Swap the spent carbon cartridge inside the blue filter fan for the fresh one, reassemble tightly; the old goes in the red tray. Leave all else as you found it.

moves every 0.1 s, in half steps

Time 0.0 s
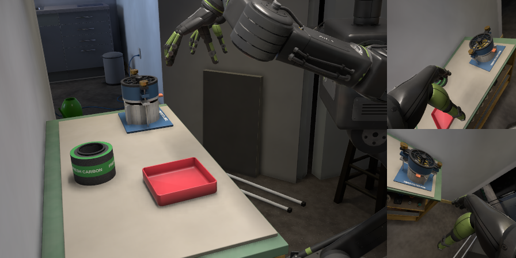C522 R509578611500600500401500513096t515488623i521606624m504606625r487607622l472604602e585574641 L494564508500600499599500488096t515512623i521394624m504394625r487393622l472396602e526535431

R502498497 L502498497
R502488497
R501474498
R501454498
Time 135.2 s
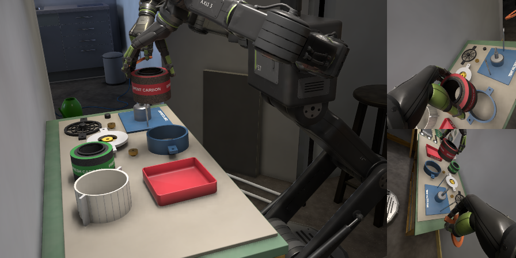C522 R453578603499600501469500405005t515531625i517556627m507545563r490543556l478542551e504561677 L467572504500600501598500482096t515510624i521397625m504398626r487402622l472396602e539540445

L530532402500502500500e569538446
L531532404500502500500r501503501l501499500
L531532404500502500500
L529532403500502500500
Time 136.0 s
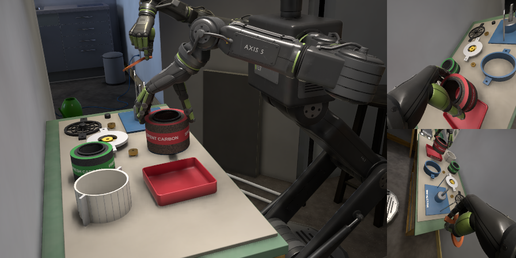C522 R453578603499600501469501405005t515531625i517556627m507545563r490543556l478542551e504561677 L479588463500600502598501479096t515510624i521397625m504398626r488402622l472402605e569557429

L526540418e553520492
L519538440e540512496
L512530463500500500500e524506498
L506518485
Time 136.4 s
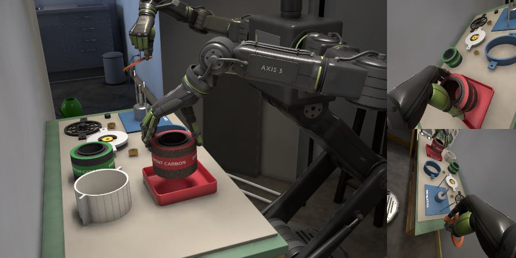C522 R453578603499600501469501405005t515531625i517556627m507545563r490543556l478542551e504561677 L483597452500600502598501478096t515510624i521397625m504398626r488402622l472404607e578560427

L503504495500500500500
hold
hold
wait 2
L502496504
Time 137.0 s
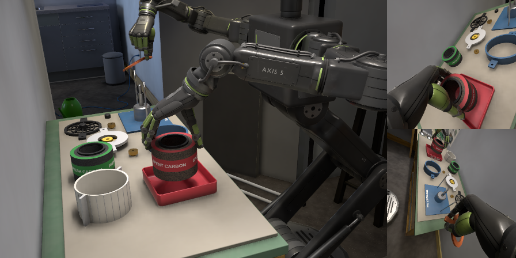C522 R453578603499600501469501405005t515531625i517556627m507545563r490543556l478542551e504561677 L483597452500600503598500478096t515510624i521397625m504398626r488402622l472404606e578561427

L501494505
hold
hold
hold
L503510502
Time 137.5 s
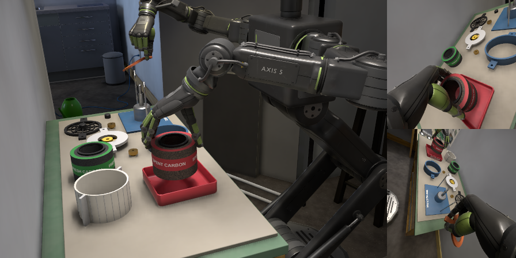C522 R453578603499600501469501405005t515531625i517556627m507545563r490543556l478542551e504561677 L482597452500600502598500478096t515510624i521397625m504398626r488402622l472403606e578560427

L507524504497502501500
L510532506493502500500t501476504l500498499
L510532506
L507528504497500501500
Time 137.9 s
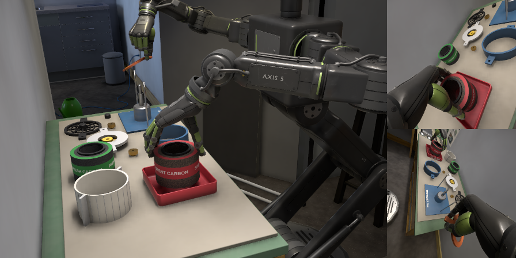C522 R453578603499600501469501405005t515531625i517556627m507545563r490543556l478542551e504561677 L484603453500600499597500477096t515510624i521397625m504398626r488402622l472403606e579562427

L503522502
L502514501
L502510501t499482504i499510503m500507501
Lt500494501i500503501m500502500r500501500l500499500
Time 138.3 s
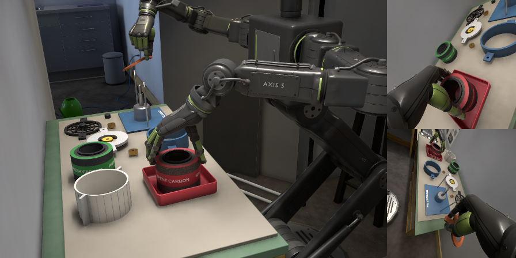C522 R453578603499600501469501405005t515531625i517556627m507545563r490543556l478542551e504561677 L484608453500600499597500477096t515511624i521396625m504398626r488402622l472403606e580563427

Lt500501500i500499500m500499500r500499500
Lt500501500i500497499m500497500r500496500l500498499
Lt500503499i500496498m500495499r500494500l500496498
Lt500508495i500489494m500490496r500486496l500487492
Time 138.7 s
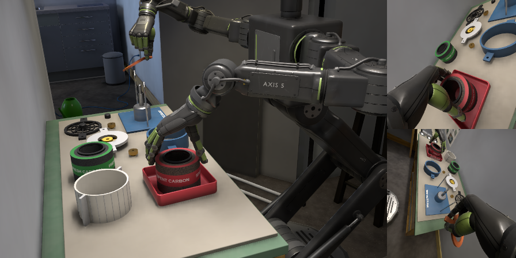C522 R453578603499600501469501405005t515531625i517556627m507545563r490543556l478542551e504561677 L484608453500600499597500477096t515514623i521394624m504394625r487398622l472401605e580563427

Li500488493m500492496l500489493
Lt500504497i500491494r500493496
Lt501500500i500498498l500497498
Lt498499501r500499499
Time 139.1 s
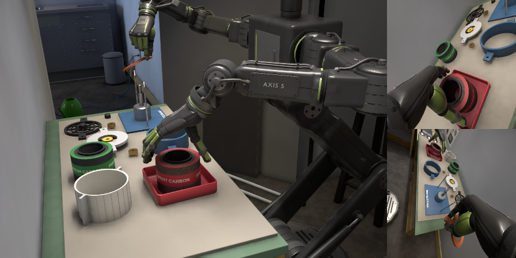C522 R453578603499600501469501405005t515531625i517556627m507545563r490543556l478542551e504561677 L484608453500600499597500477096t516520618i521385619m504387622r487387618l472389598e580563427

L502494501t498499501
L503486499t501500500
L503474499t501500500
L502468501
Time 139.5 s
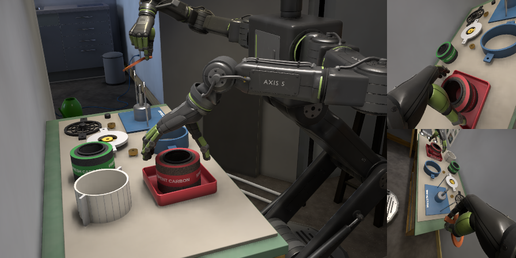C522 R453578603499600501469501405005t515531625i517556627m507545563r490543556l478542551e504561677 L484605453500600499597500477096t515519619i521386620m504387622r487386617l472389597e580563427

L502468501
L502480501
hold
hold
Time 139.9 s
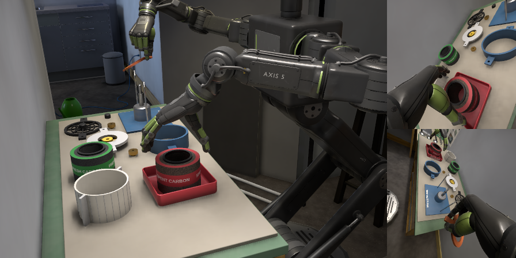C522 R453578603499600501469501405005t515531625i517556627m507545563r490543556l478542551e504561677 L484601453500600499597500477096t515519619i521386620m504387622r487386617l472389597e579562427

hold
hold
hold
L501498498
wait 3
L491490504
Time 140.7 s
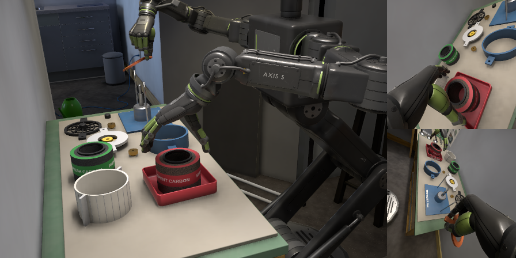C522 R453578603499600501469501405005t515531625i517556627m507545563r490543556l478542551e504561677 L484601453500600499597500477096t515519619i521386620m504387622r487386617l472389597e579562427

L476482509
L450480517
L430486524
L415492529
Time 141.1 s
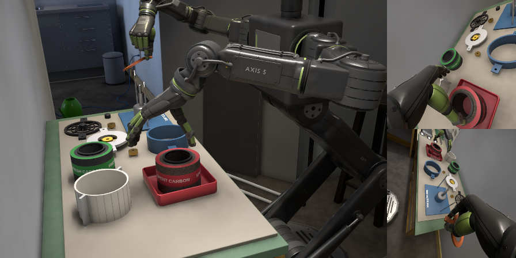C522 R454578603499600501469501405005t515531625i517556627m507545563r490543556l478542551e504561677 L474598456500600499597500477096t515519619i521386620m504387622r487386617l472389597e568560428

L412496531e410484523
L409500532
L410500530
L413502530
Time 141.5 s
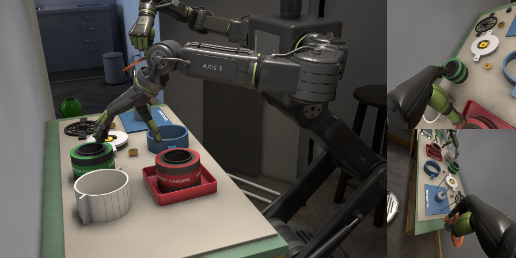C522 R453578603499600501469501405005t515531625i517556627m507545563r490543556l478542551e504561677 L454598462501600499597499477096t515519619i521386620m504387622r487386617l472389597e549558435

L413504530
L416506527502500501500
L425506525
L442504519
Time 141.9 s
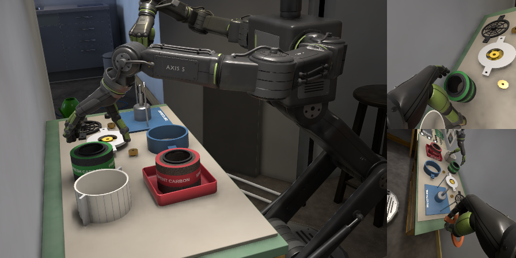C522 R453578603499600501469501405005t515531625i517556627m507545563r490543556l478542551e504561677 L436600469501600500597499477096t515519619i521386620m504387622r487386617l472389597e532559445

L463500511
L484498504
hold
hold
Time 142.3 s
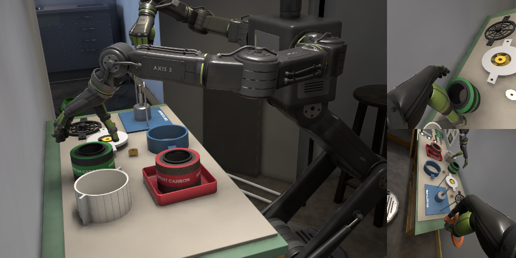C522 R453578603499600501469500405005t515531625i517556627m507545563r490543556l478542551e504561677 L430600470500600500597500477096t515519619i521386620m504387622r487386617l472389597e527559449

hold
hold
hold
L504510498e500496500
Re500492500 L505522499e501500498
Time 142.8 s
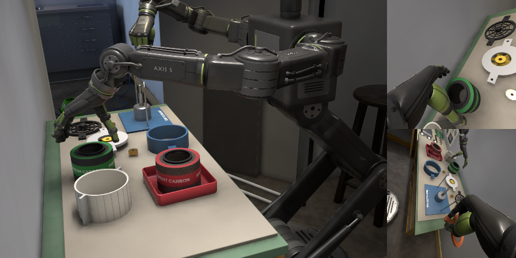C522 R453578603499600501469501405005t515531625i517556627m507545563r490543556l478542551e504561677 L430601470500600499597500477096t515519619i521386620m504387622r487386617l472389597e527559449

L505528499e502512497
L503528499500498500500t500495502i500505503m500505503r500504503l500509506
L503526499t500494503
L503518499i500506504m500506503r500505503
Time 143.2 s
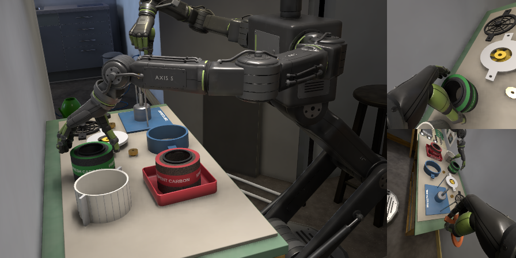C522 R453578603499600501470501405005t515531625i517556627m507545563r490543556l478542551e505560677 L430607470500600499598499478096t515516621i521390622m504390624r487389620l472396602e527561448

Lt500497502i500506503m500506502r500506502
Lt500497502i500506503m500506501r500506501
Lt500495502i500506502m500505500
L503498499t500499500i500499500m500504500r500506500l500497498
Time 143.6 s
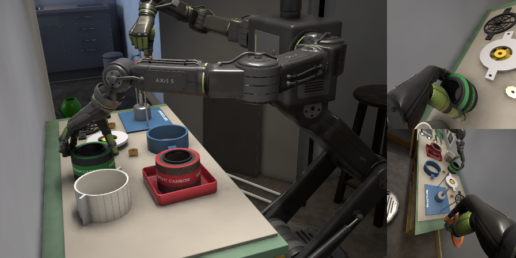C522 R453578603499600501469501405005t515531625i517556627m507545563r490543556l478542551e505560677 L431609470500600499598499478096t515513623i521396625m504397625r487396621l472397603e528562448

Lt500496501i500499500m500501500r500504500
Lt500485504i500506502m500502501
Lt500475505i500512503m500505501
Lt500473504i500514503m500508500
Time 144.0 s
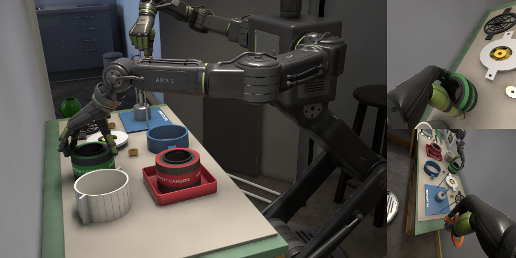C522 R453578603499600501469500405005t515531625i517556627m507545563r490543556l478542551e505560677 L431608470500600499598499478096t515509624i521395624m504396626r487400621l472394601e528562448

Lt501474504i499516504m500511500r500502500
L503498499i499517504m500512500
L503488499r500505501
L503474499m501512501
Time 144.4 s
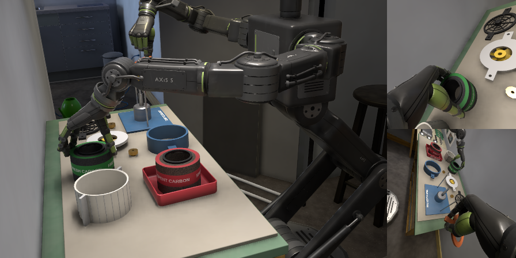C522 R453578603499600501469501405005t515531625i517556627m507545563r490543556l478542551e505560677 L431608470501600499598499478096t515509624i521395625m503397625r487401621l472394601e527562449

L503460499
L503458499
L503472499
L501486498
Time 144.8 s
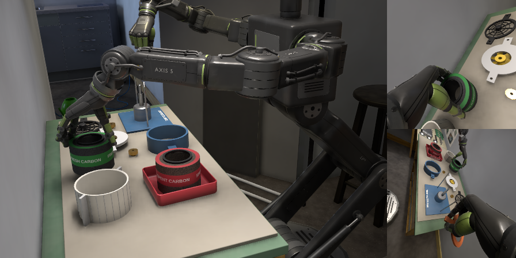C522 R453578603499600501469500405005t515531625i517556627m507545563r490543556l478542551e505560677 L431601470500600499598499478096t516510624i521396625m504397625r487402622l472394601e527559449

L501494498
hold
L503494502t499473504r500502500
L507486516
